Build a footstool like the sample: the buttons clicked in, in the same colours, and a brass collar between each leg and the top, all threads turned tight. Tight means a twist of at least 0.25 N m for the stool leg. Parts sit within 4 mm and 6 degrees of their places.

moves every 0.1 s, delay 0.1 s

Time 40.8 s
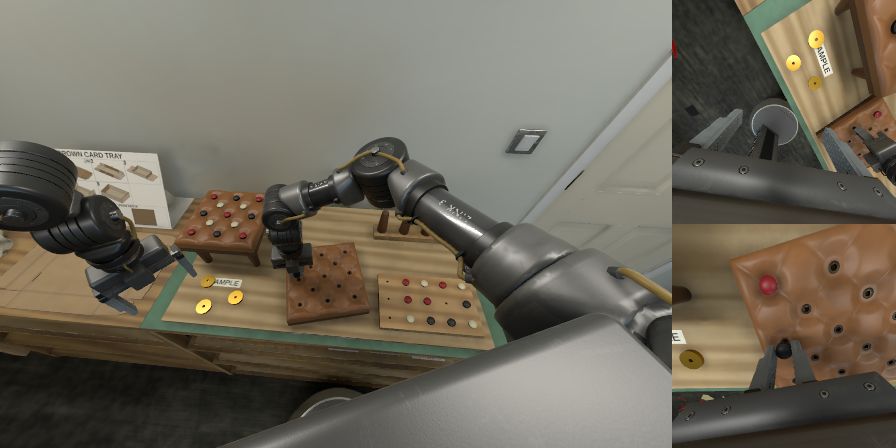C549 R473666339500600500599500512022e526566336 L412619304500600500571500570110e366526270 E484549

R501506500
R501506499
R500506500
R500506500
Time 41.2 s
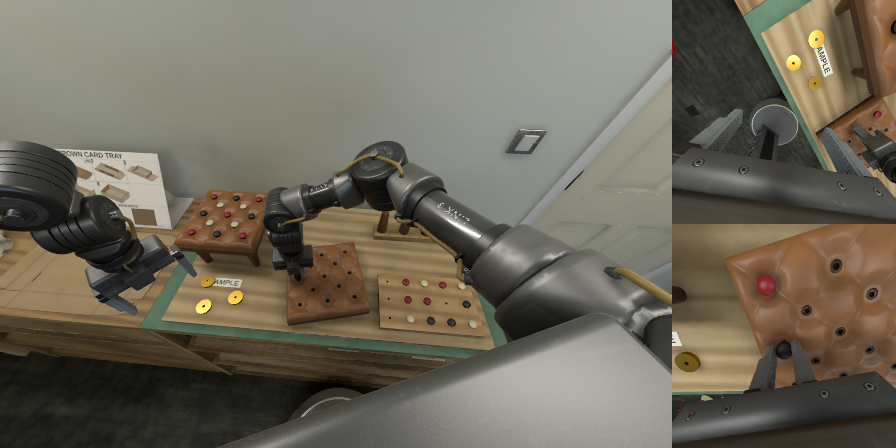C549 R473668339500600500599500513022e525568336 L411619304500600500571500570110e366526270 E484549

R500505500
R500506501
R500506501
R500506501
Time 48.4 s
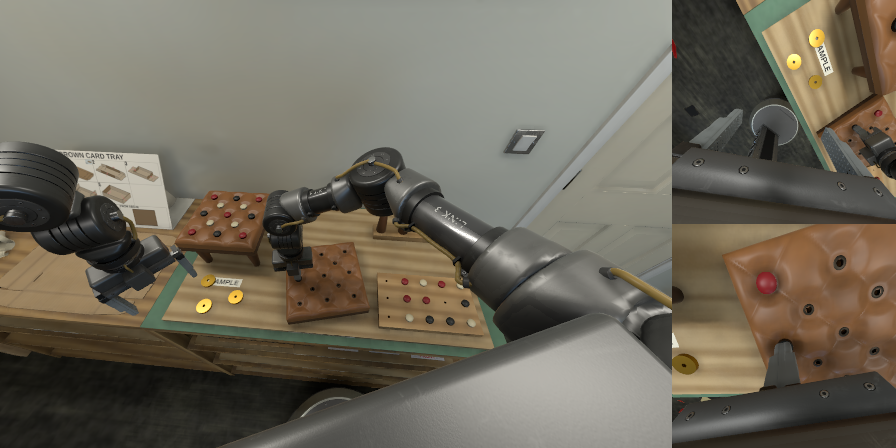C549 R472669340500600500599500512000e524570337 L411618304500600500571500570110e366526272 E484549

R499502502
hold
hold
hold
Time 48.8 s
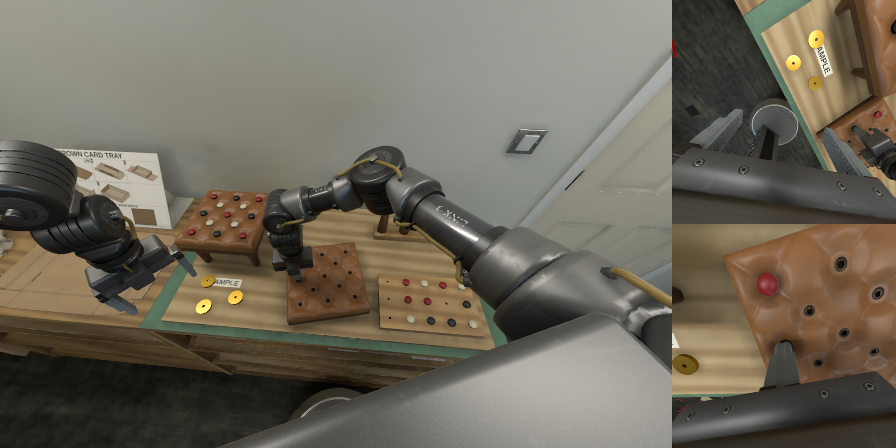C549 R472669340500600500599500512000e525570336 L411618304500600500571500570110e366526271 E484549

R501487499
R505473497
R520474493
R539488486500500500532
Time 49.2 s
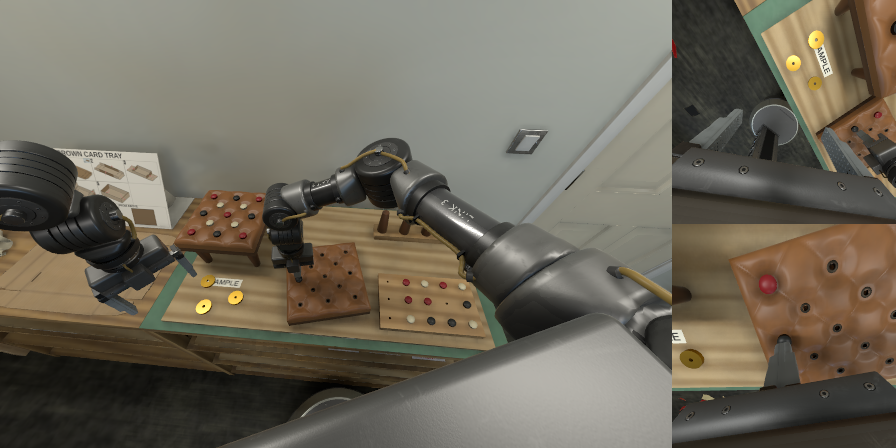C549 R478661337500600500599500512000e530565338 L412619304501600500571500570110e367526270 E484549

R551499483
R554504482
R553506482e544503509
R552506482e544502507
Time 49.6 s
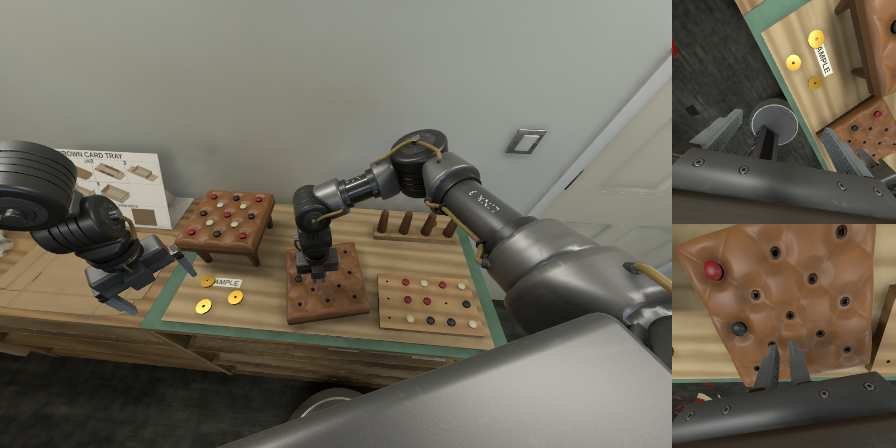C549 R496663331500600500599500512029e548565343 L411619304500600500571500570110e366526270 E484549

R551505482e543501505
R552506481
R552506481
R553506482
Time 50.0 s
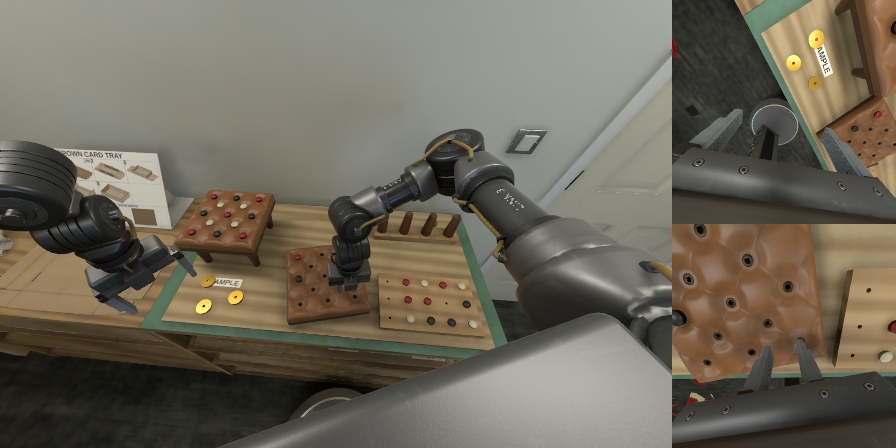C549 R517665324500600500599500512032e566566345 L412618304500600500571500570110e366526270 E484549

R553506482
R552506482
R552506482
R551506482
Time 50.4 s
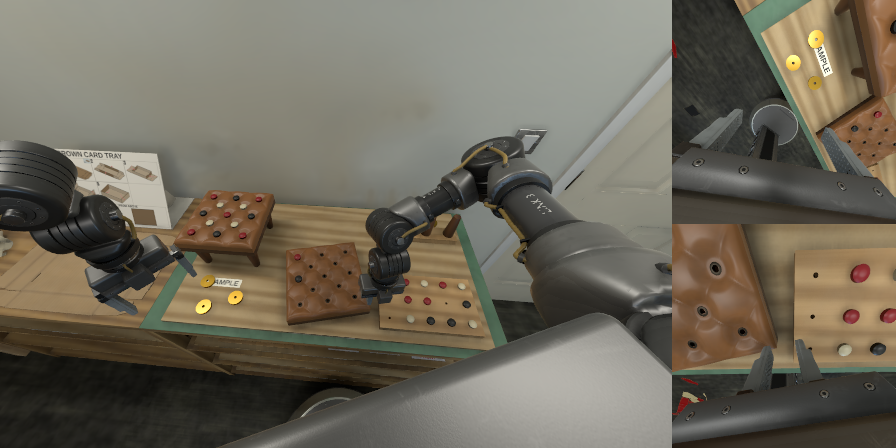C549 R540667316500600500599500512032e586569342 L412618304500600500571500570110e366526270 E484549

R548505483e547502485
R542504485
R533504489
R524503491
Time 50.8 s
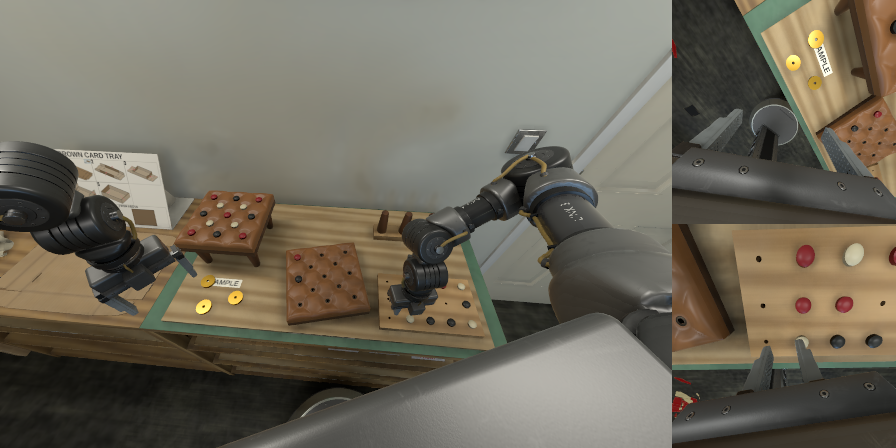C549 R555669311500600500599500512032e603570335 L411619304500600500571500570110e366526270 E484549

R514502496
R506501498
R502500499
hold
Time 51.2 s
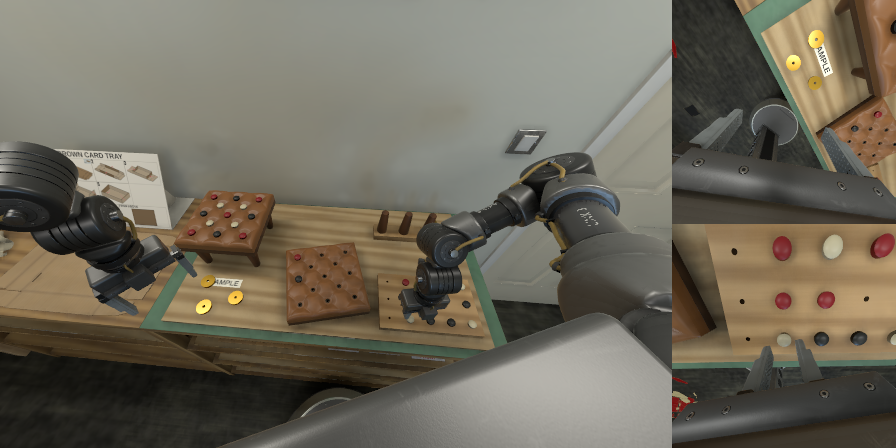C549 R559670309500600500599500512032e608571333 L411619304500600500571500570110e366526270 E484549

hold
hold
R499510500
R499520500
R500522500
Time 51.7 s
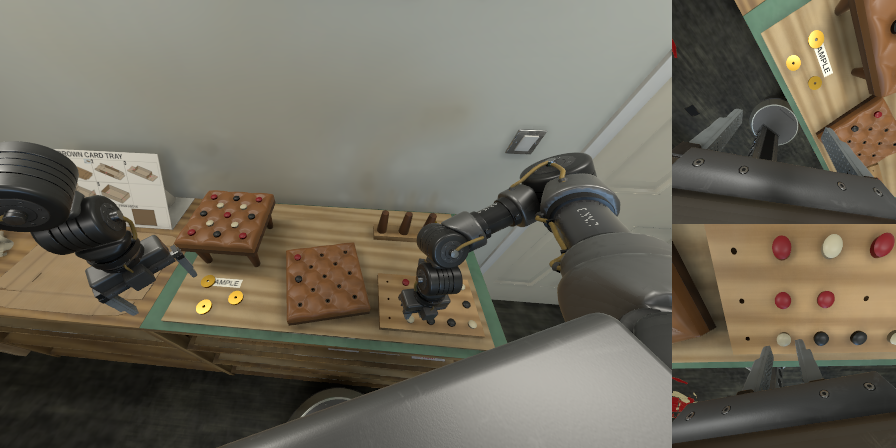C549 R559672309500600500599500512032e608574333 L411619304500600500571500570110e366526270 E484549

R501516500
R501508500
hold
hold
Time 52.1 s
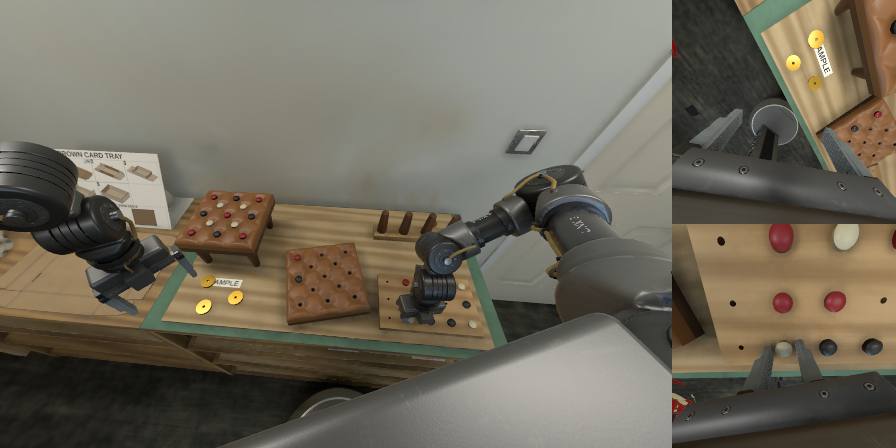C549 R559678309500600500599500512032e608577331 L411619304500600500571500570110e366526270 E484549

R499500500501499500468
hold
R500500500500500500500
hold
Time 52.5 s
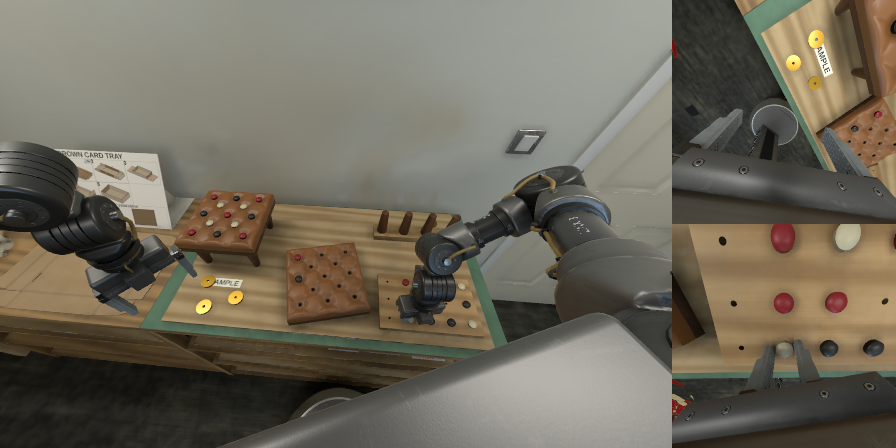C549 R559678309500600501599500513022e608577332 L411619304500600500571500570110e366526270 E484549

hold
hold
R499484500
R495470502e493477510
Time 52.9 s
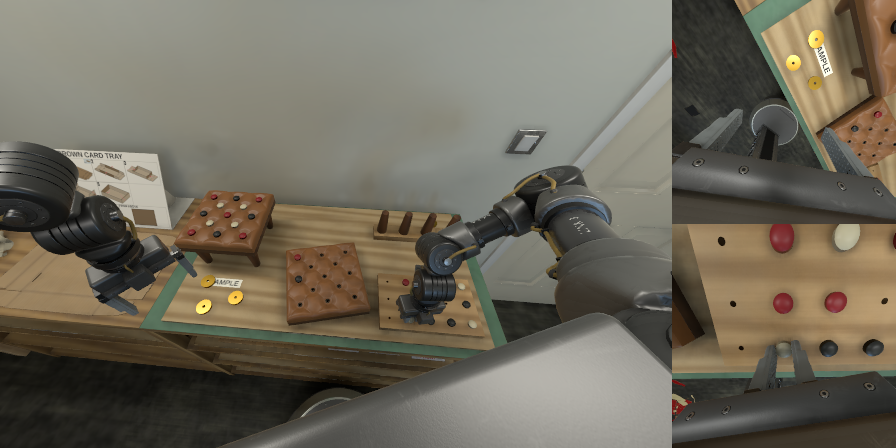C549 R559677309500600500599500513022e608576332 L411619304500600500571500570110e366526270 E484549

R481466510
R467475517
R455484524
R450490527
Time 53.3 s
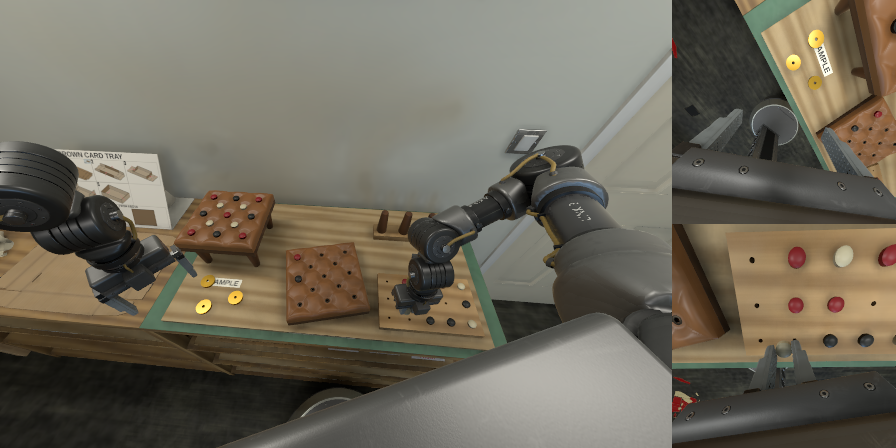C549 R550666314500600500599500513022e596567339 L411619304500600500571500570110e366526270 E484549

R449493528
R450494527
R450494527
R450493527e456491507
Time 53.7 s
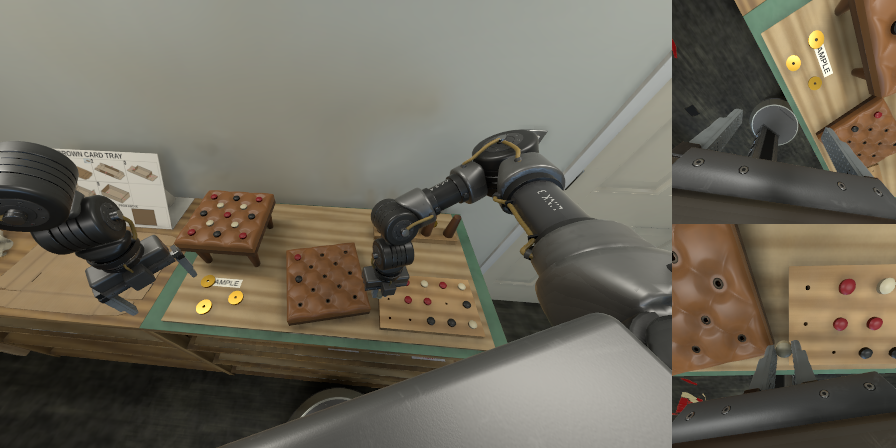C549 R530663325500600500599500513022e578564344 L411619304500600500571500570110e366526270 E484549

R450493526e456490505
R450494527
R450494527
R450493527
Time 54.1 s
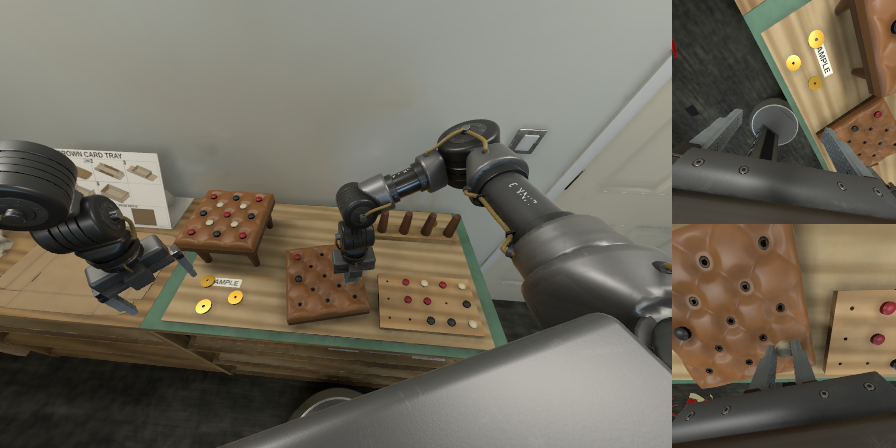C549 R510660336500600500599500513022e560561345 L412618304500600500571500570110e366526270 E484549

R450494526
R452495526
R456500524
R462505521
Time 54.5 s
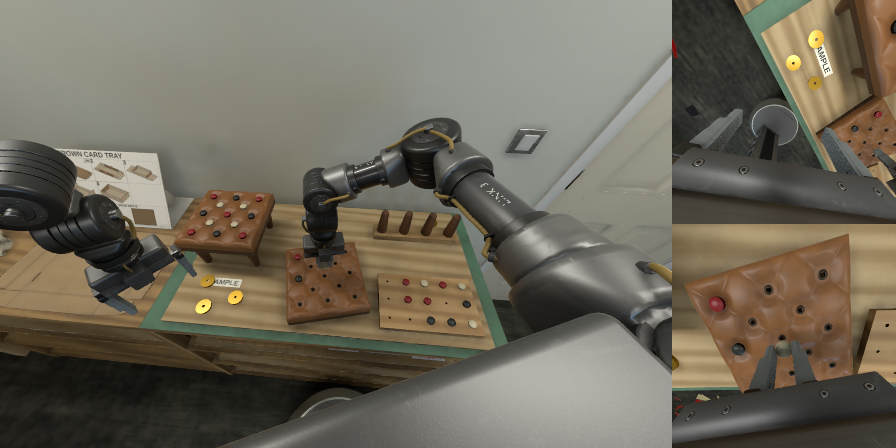C549 R490658346500600500599500513022e542560343 L411618304500600500571500570110e366526270 E484549

R477514512
R490518506
R499514502 L501500500
R501507501
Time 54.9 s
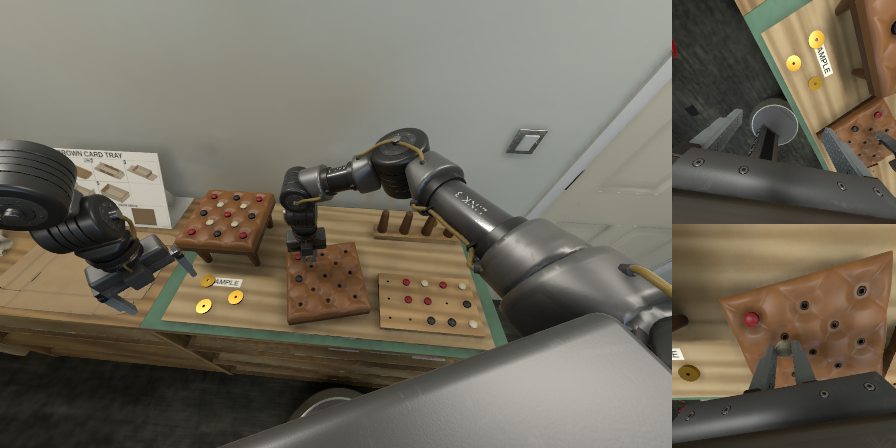C549 R482663351500600500599500513022e534565340 L412618304500600500571500570110e367526270 E484549

R501502500
hold
hold
hold
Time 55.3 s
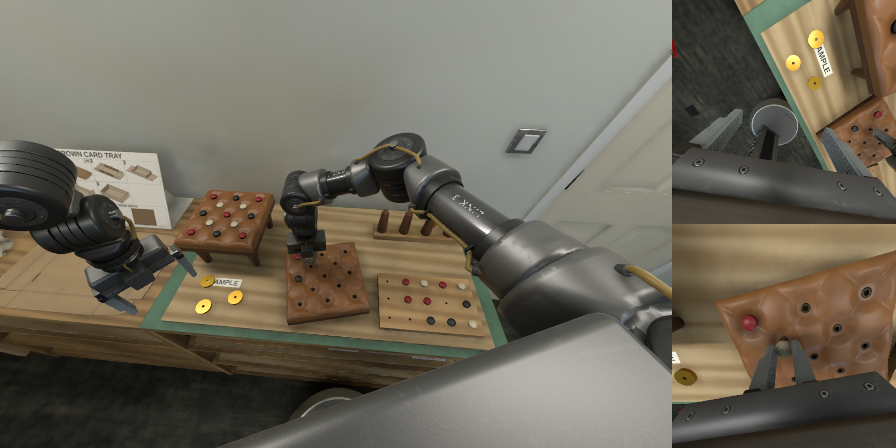C549 R482664351500600500599500513022e534565340 L411618304500600500571500570110e366526270 E484549

hold
hold
hold
R500500500
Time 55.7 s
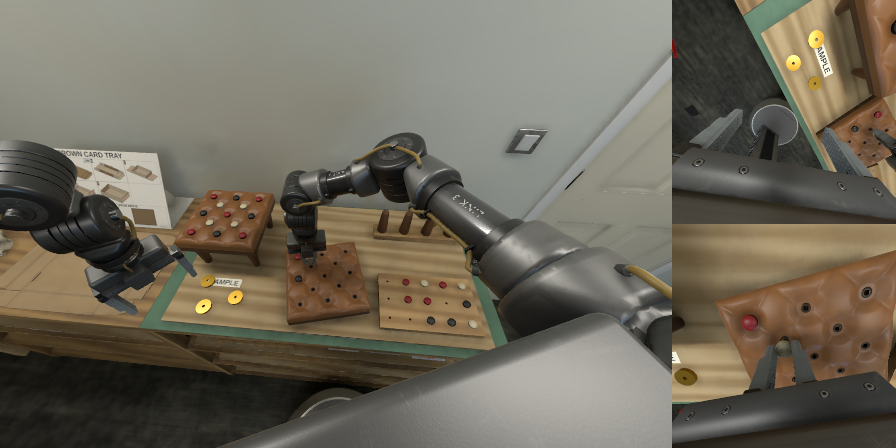C549 R482664351500600500599500513022e534565340 L411618304500600500571500570110e366526270 E484549

R500502500
R500505500
R500506499
R501506499
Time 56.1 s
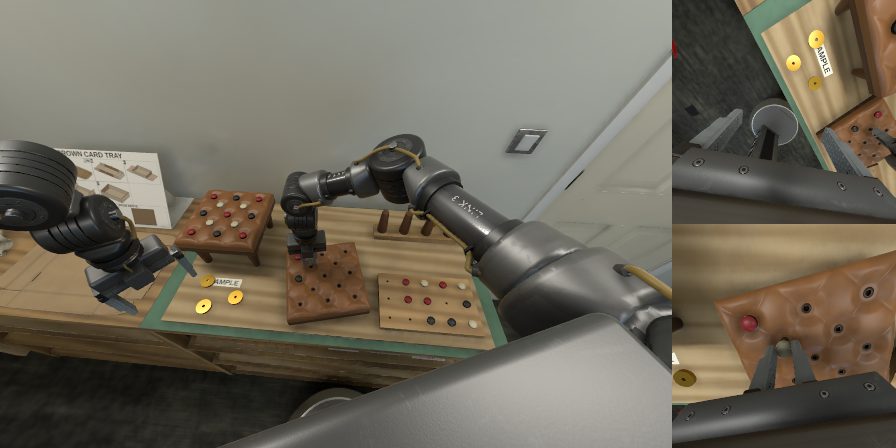C549 R482666351500600500599500513022e534566339 L411618304500600500571500570110e366526270 E484549

R501505500
R501505500
R500505500
R500506500
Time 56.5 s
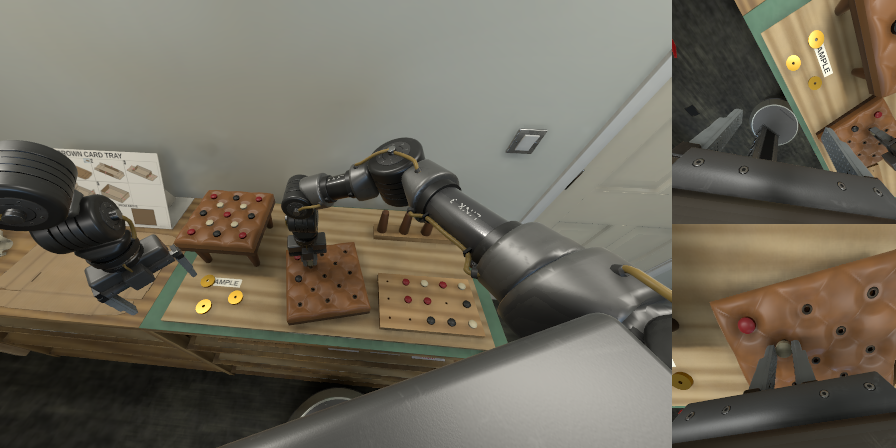C549 R482668351500600500599500513022e534568339 L411618304500600500571500570110e366526270 E484549

R500506500
R500505500
R500505500
R500505500
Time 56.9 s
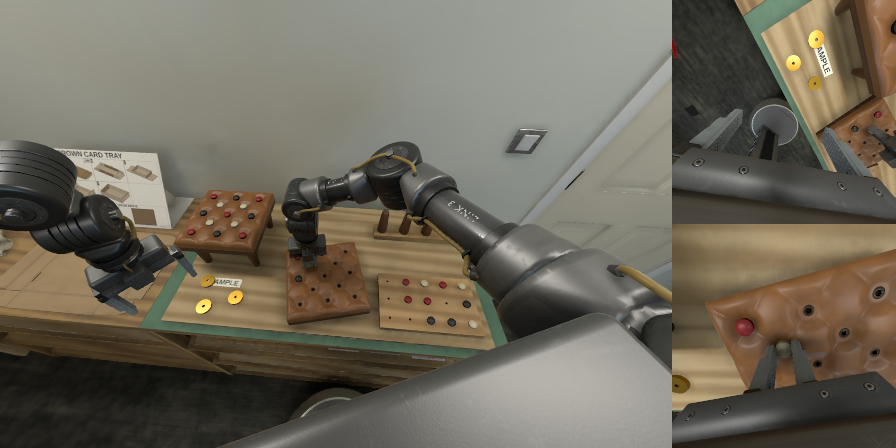C549 R482670351500600500599500513022e533569339 L411618304500600500571500570110e366526270 E484549

R500506500
R500507500
R500509500
R500510500
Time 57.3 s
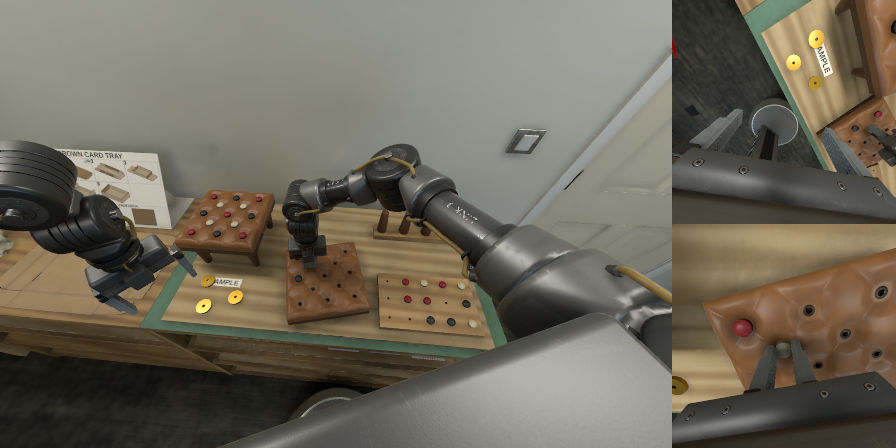C549 R482671352500600500599500513022e532570339 L411618304500600500571500570110e366526271 E484549

R500512500
R499501502
R500501501
hold
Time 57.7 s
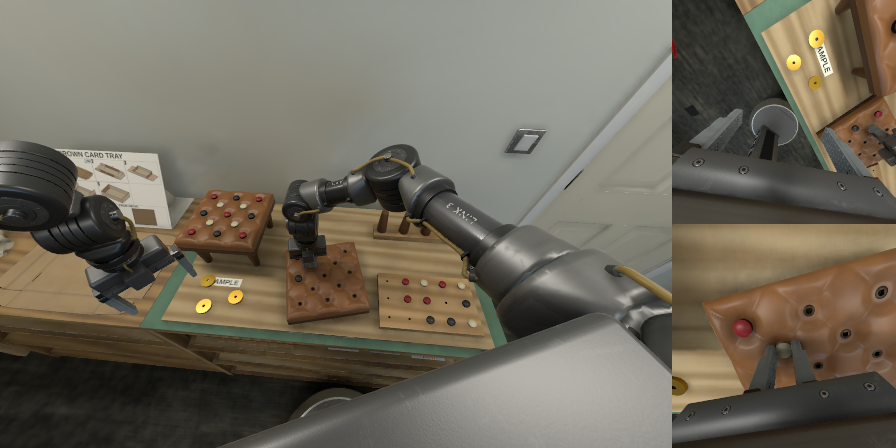C549 R482671351500600500599500513022e533570339 L411618304500600500571500570110e366526270 E484549

hold
hold
hold
R500501501500500500510
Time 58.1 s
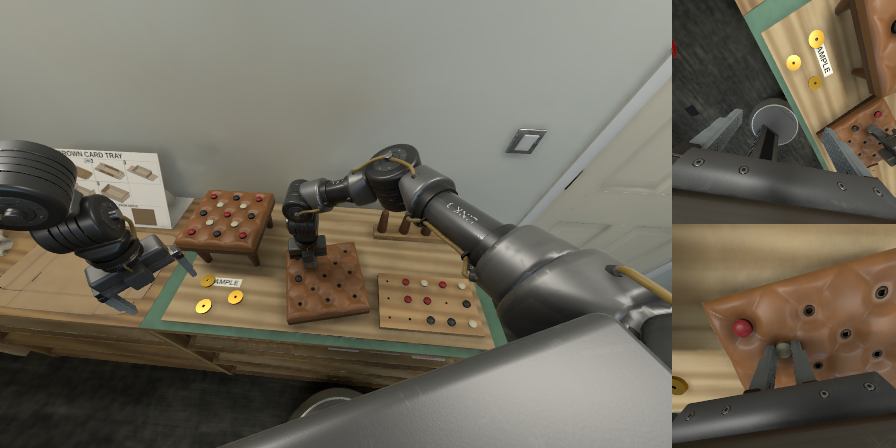C549 R482671351500600500599500513022e533570339 L411618304500600500571500570110e366526270 E484549

R500501500
hold
hold
hold
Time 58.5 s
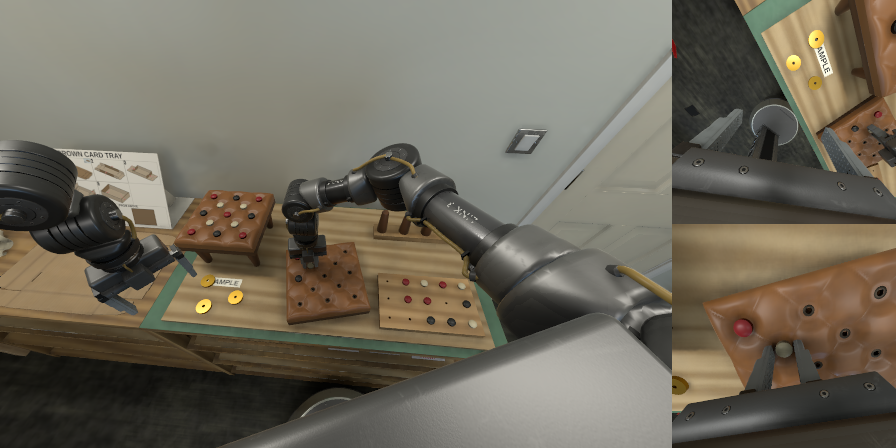C549 R482670351500600500599500513028e533570339 L411618304500600500571500570110e366526270 E484549

R503495498
R509483496
R523480490
R540488482
R552499476
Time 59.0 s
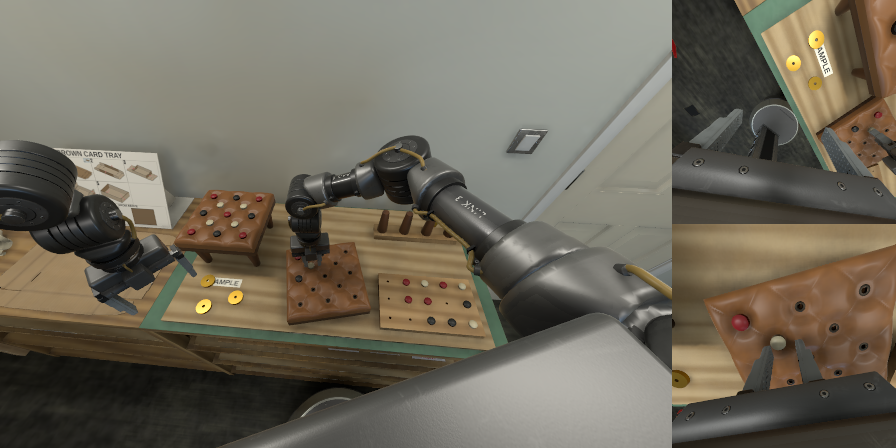C549 R488665348500600500599500513032e544566342 L412619304500600500571500570110e367526270 E484549

R555502475
R554503475
R554503474e547500502
R553503474
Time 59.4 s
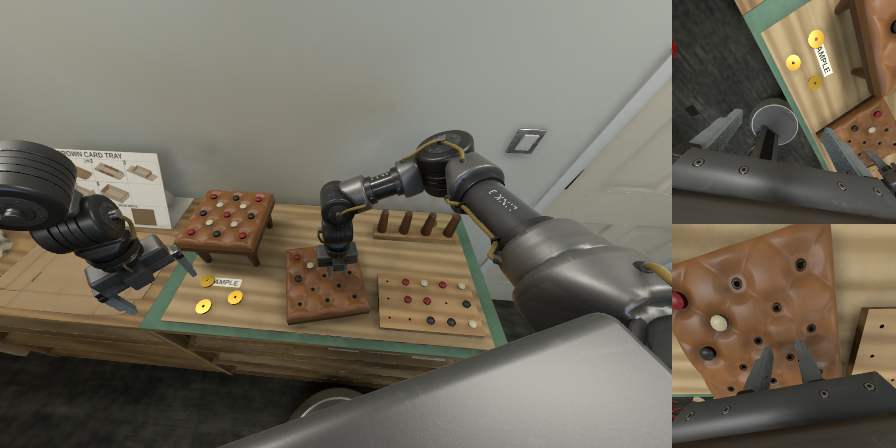C549 R509666338500600501599500513032e564566345 L411618304500600500571500570110e366526270 E484549

R554502475
R554503475
R555503475
R555503475
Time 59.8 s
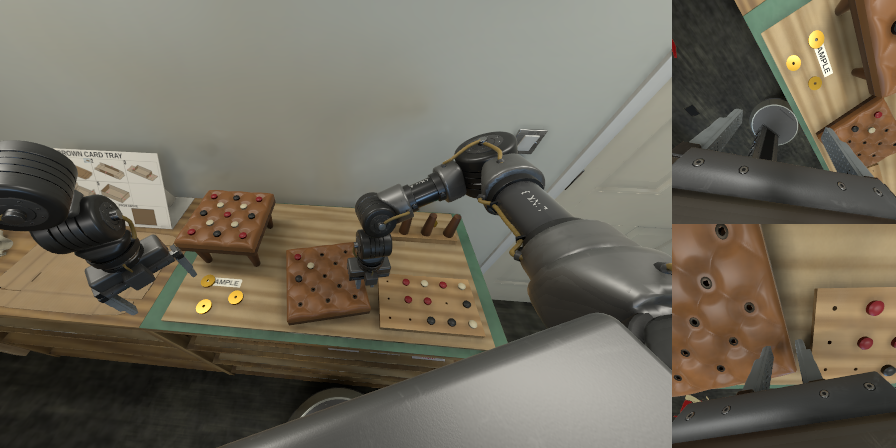C549 R531667328500600500599500513032e584567342 L411618304500600500571500570110e366526270 E484549

R554502475
R553502475e550500482
R553503474e552498479
R550502477e551500474
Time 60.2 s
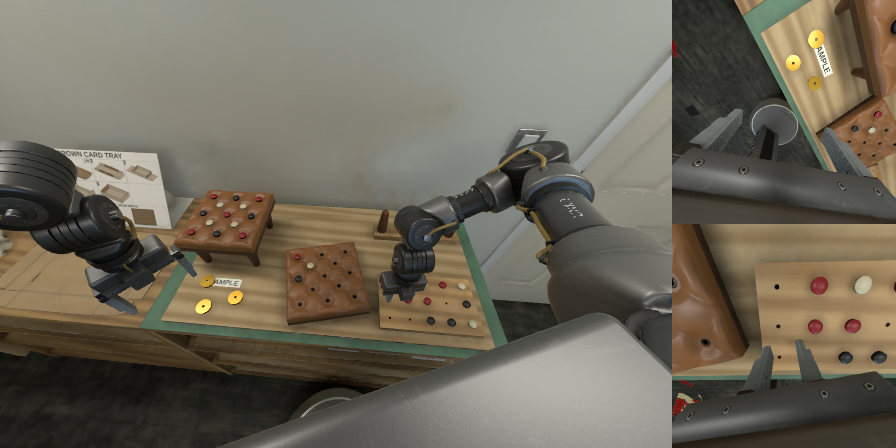C549 R552667318500600500599500513032e605567335 L411618304500600500571500570110e366526270 E484549

R548502478e551502469
R539502482e542499473
R530502486
R519501491
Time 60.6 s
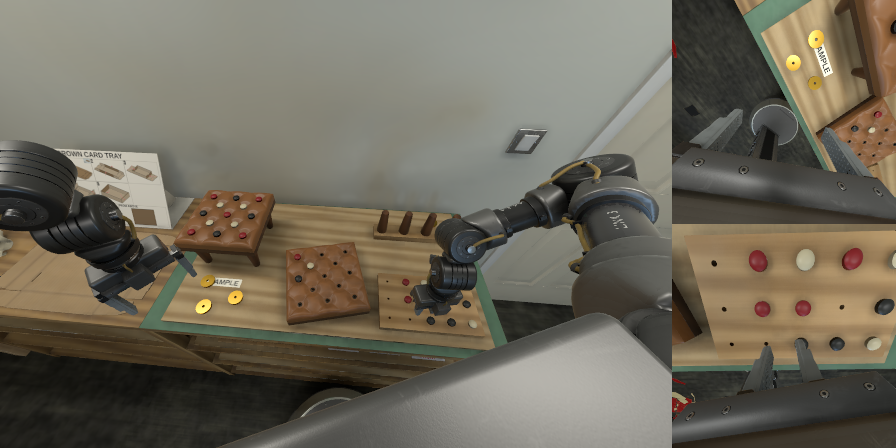C549 R569669310500600500599500513032e622567325 L411618304500600500571500570110e366526270 E484549

R510500495
hold
hold
hold
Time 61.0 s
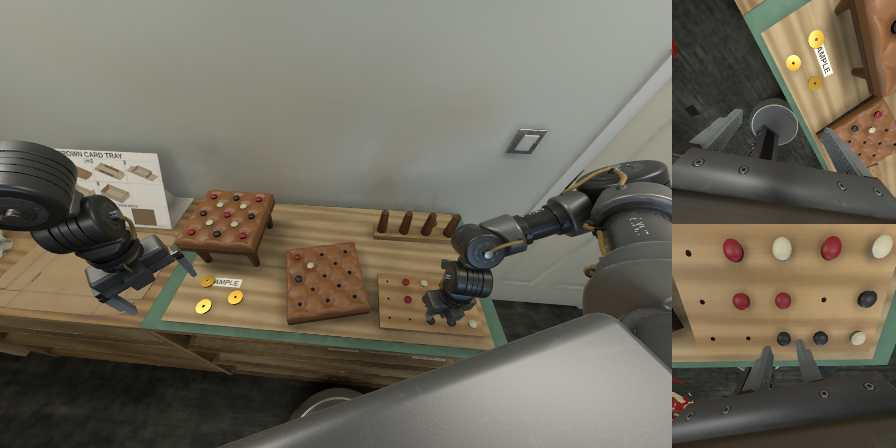C549 R574669308500600500599500513032e625567322 L411619304500600500571500570110e366526270 E484549

R500502500
R500511500
R500519500
R500521500
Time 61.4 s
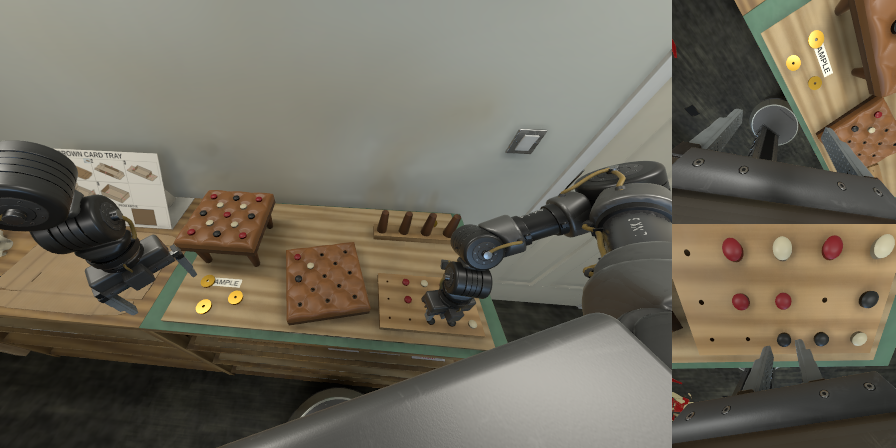C549 R574671308500600500599500513032e625570322 L411618304500600500571500570110e366526270 E484549

R500517500
R500510500
hold
hold
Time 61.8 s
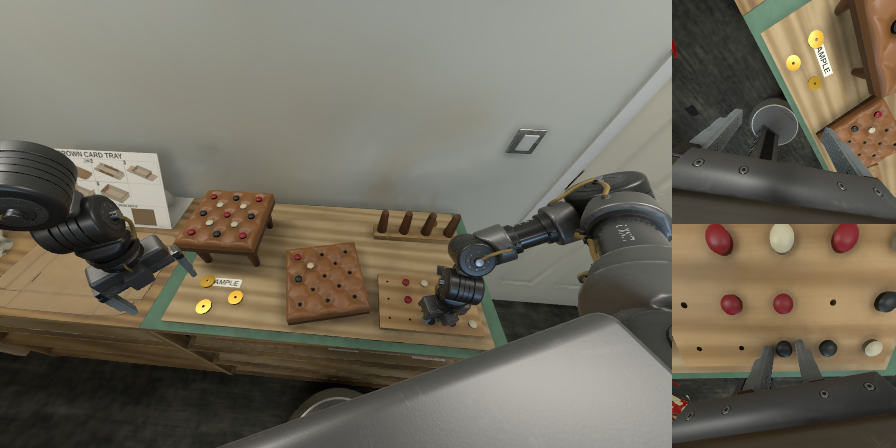C549 R574677308500600500599500513032e624573321 L411618304500600500571500570110e366526270 E484549

R500499499500500500468
hold
R500500500
hold
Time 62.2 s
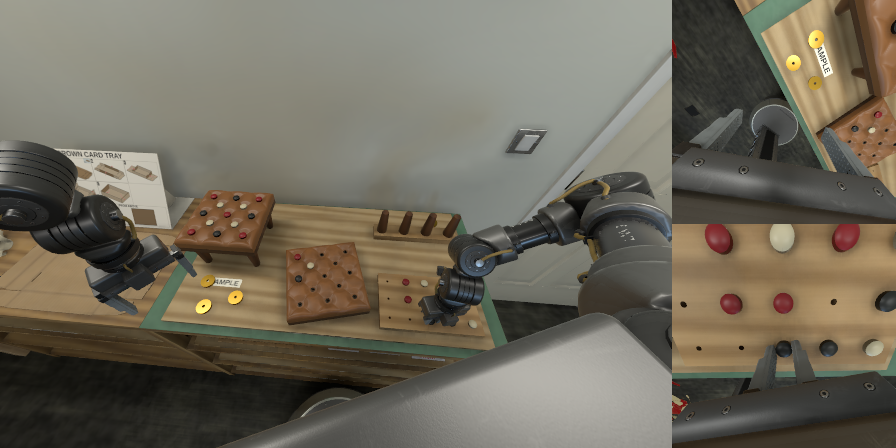C549 R574677308500600500599500513022e624573321 L411619304500600500571500570110e366526270 E484549

hold
hold
R499485501
R496470503
R483467511
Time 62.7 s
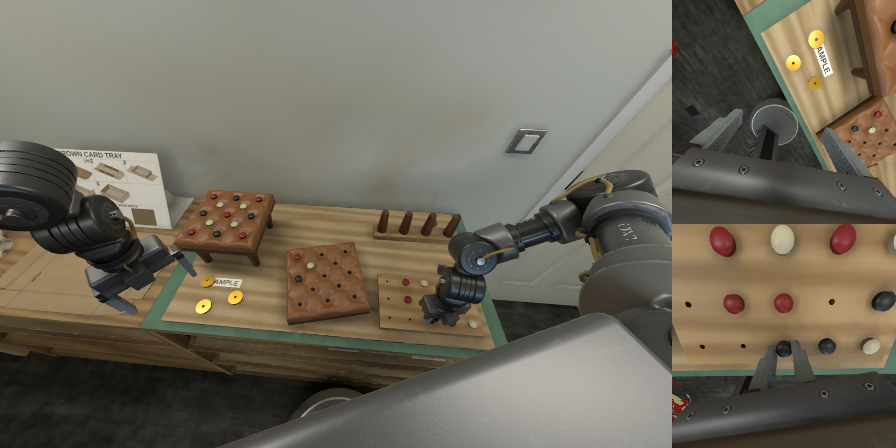C549 R573671309500600500599500513022e625569322 L411618304500600500571500570110e366526270 E484549

R469477520
R458486527e453489534
R453493531e449490533
R453496531
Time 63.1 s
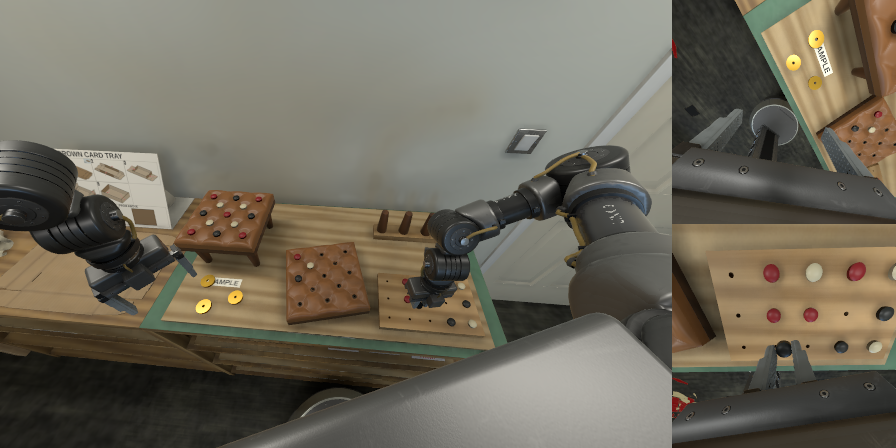C549 R559665318500600500599500513022e609564334 L411618304500600500571500570110e366526270 E484549

R453497531
R454496530
R453496530
R453496531
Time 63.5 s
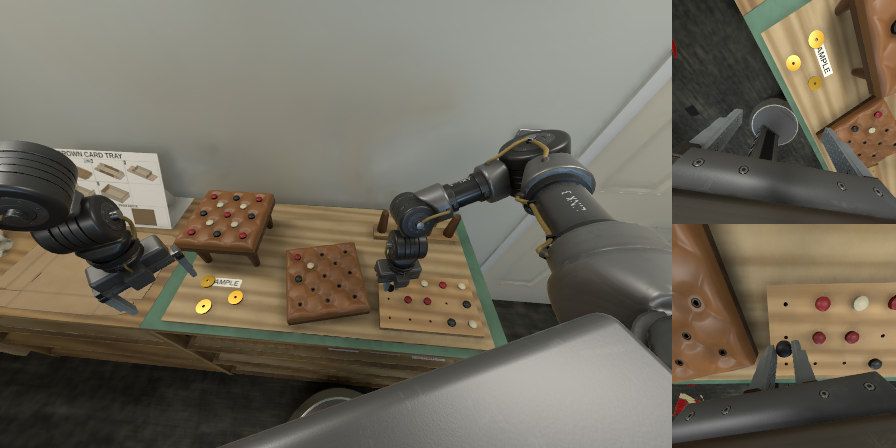C549 R540663331500600500599500513022e591563341 L411619304500600500571500570110e366526270 E484549

R452496532
R453496531
R454496530
R454496530e455497504
